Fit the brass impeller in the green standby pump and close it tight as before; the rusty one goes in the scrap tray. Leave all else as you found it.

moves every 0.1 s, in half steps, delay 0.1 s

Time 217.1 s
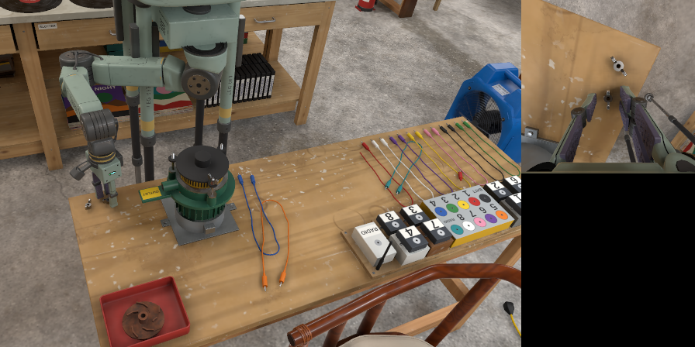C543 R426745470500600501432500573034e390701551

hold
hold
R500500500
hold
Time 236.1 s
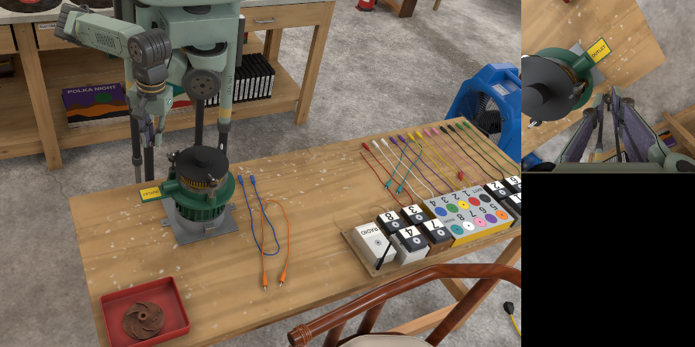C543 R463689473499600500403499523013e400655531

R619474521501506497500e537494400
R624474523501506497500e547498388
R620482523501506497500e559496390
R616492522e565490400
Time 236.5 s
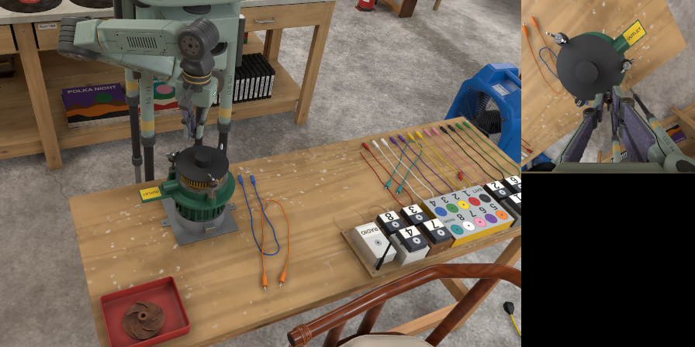C543 R488684478499600500404499527013e409654510

R582518514502504499500e545492438
R541540506e517506472
R513534501499502498500
hold
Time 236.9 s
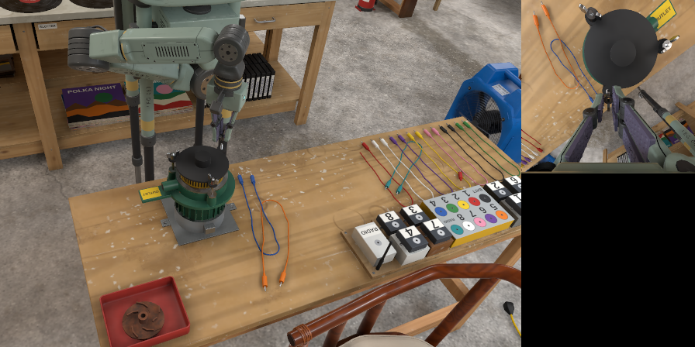C543 R499688480499600501404499529013e416653502

hold
hold
R499512498
R497522499
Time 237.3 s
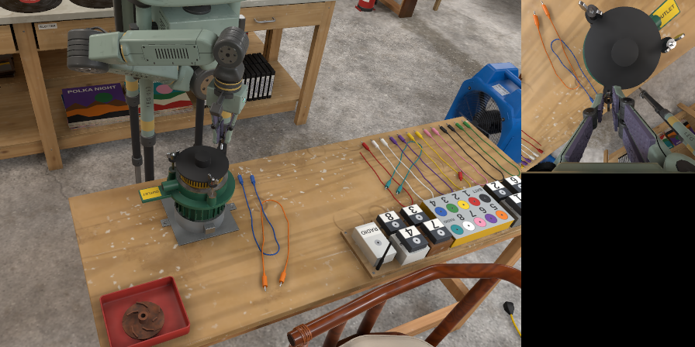C543 R499689480500600500404500529013e415653501

R498526501
R500522500500508500500
R500516500500550500500e495492510
R500506500500594500500e498496505
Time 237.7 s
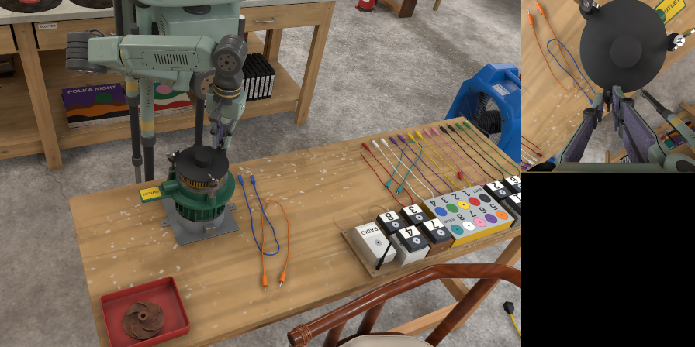C543 R499694480500600500406500533013e414655502

R500500500500620500500e499498503
R500498500500618500500e500492506
R500498500500578500500
R500498500500532500500
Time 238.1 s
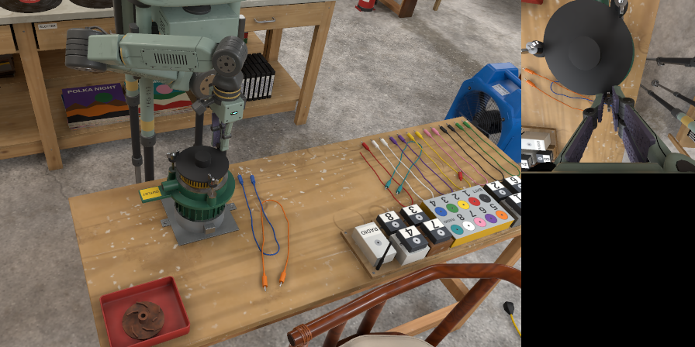C543 R499694480500600500460500592013e414653504

hold
hold
R500498500500500500525
hold
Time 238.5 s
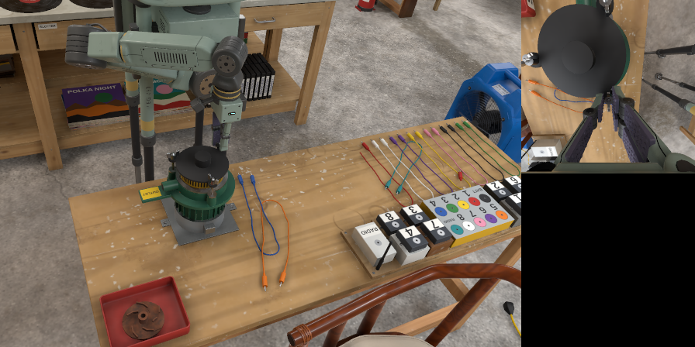C543 R499694480500600500462500593014e414652504

hold
hold
hold
hold
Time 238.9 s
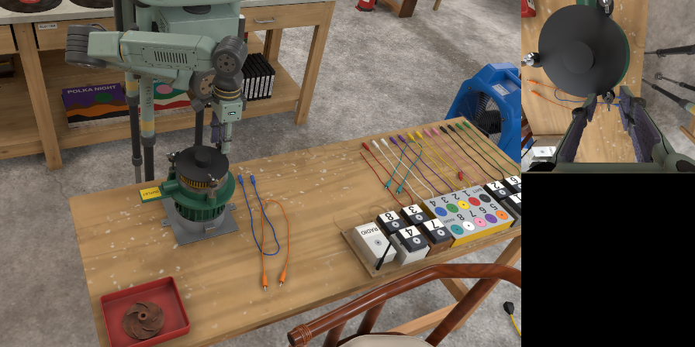C543 R499694480500600500462500593038e414652504

R496500501
R475500503500496500500
R456498508500492500500
R453498522500492500500e466532528
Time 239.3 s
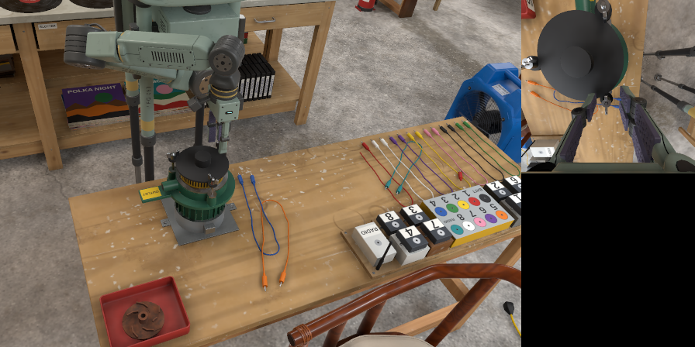C543 R495694481500600500460500592038e411655507

R466500539500490500500
R491500544501490502500
R513500544501490502500
R534500534500492500500
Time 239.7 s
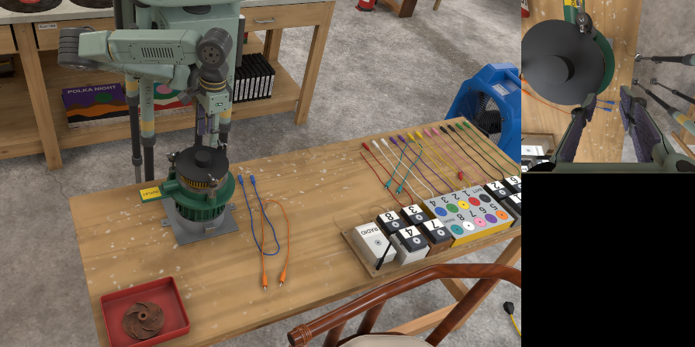C543 R491694487500600499454501589038e407658510

R543500522502490499500
R546500497502490499500
R537500473502490499500
R519502454500490500500
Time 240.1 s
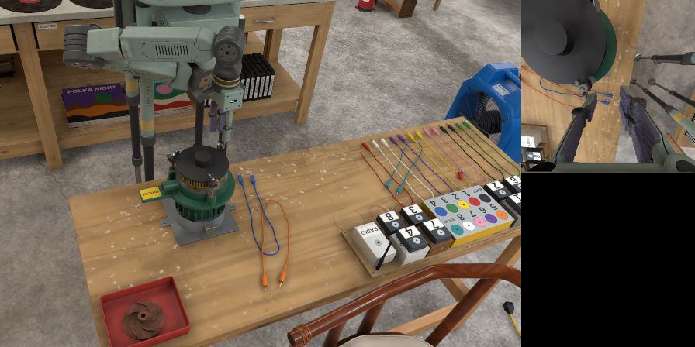C543 R500694489500600500448500585037e413653504

R500500451500490500500
R479500457499492498500
R461500466499492498500e476536505
R450500487500492500500
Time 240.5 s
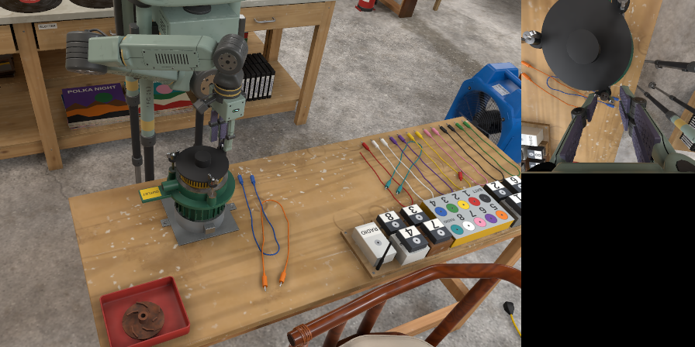C543 R498694481500600500443500582037e414655502

R453500512498490501500
R463500533498490501500
R478500545500490500500e479496540
R503500546501490502500e494470534
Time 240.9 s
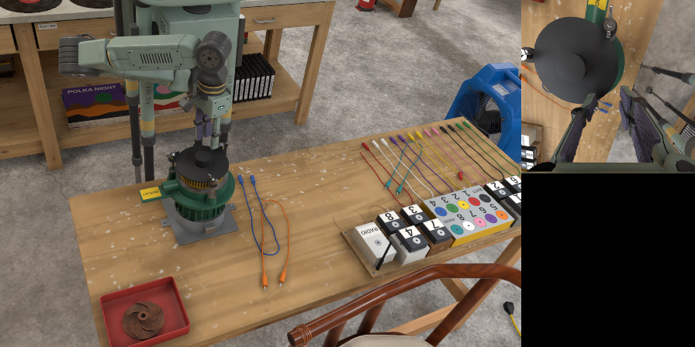C543 R490694484501600500438501578038e408661507

R528500539501492502500e511462511
R545500522500490500500
R548500501500490500500
R541500478502490499500
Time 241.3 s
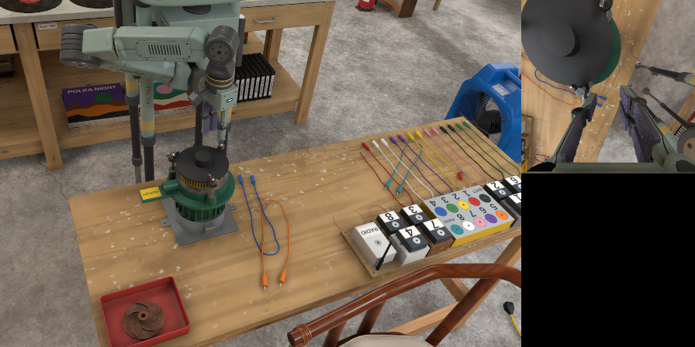C543 R496694490500600499432500573037e411654507

R528502461502492499500
R506502453499490498500
R482500453499490498500
R462500463500492500500
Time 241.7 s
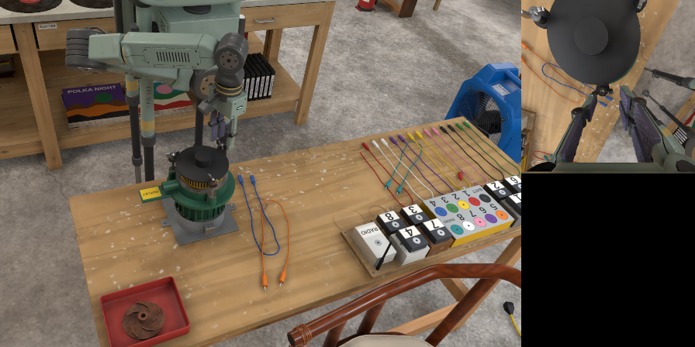C543 R498694482500600500427500568038e413655503

R453500477500492500500
R451500501498490501500
R458500525498490501500
R477500541498490501500
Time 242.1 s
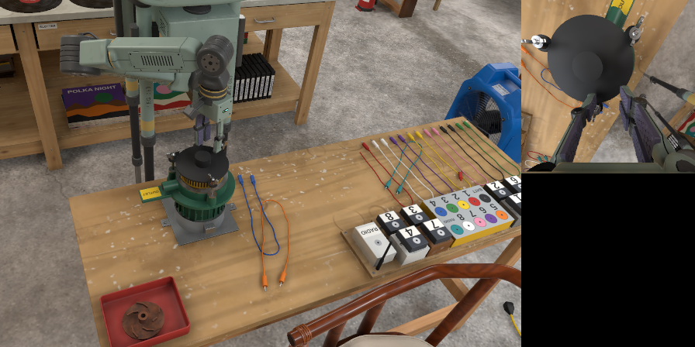C543 R489694481500600500423500563038e407661507

R501500547500490500500
R523500545501490502500
R536500533503490501500e521484477
R544500509500492500500e531484463
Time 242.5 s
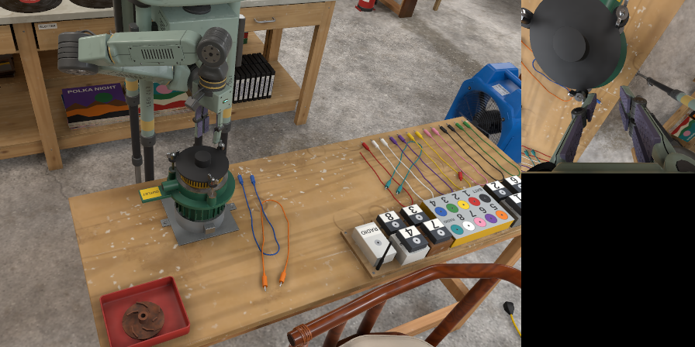C543 R491694489500600499419500559038e407660509

R546500485502490499500e535486457
R533500462502490499500
R514500452500490500500
R490502450499492498500
